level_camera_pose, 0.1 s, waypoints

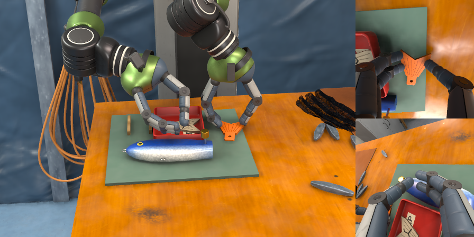R -12 439 829, 55 57 -62, -84 39 -39, 3, tips 0 -10 146, 12 10 146, -12 9 147. L 95 491 938, 2 100 0, 100 -2 -8, 35, tips 0 26 145, 12 -28 146, -12 -25 146. Camera 516, -1 46 89, 100 3 0
R497610457555557438416539461003t500500500i500500500m500500500 L524623485502600500600498492035t500500500i500500500m500500500

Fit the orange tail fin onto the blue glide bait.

R497610457555557439416538461003 L524622484502600500600498492021t500491498i500507499m500507499
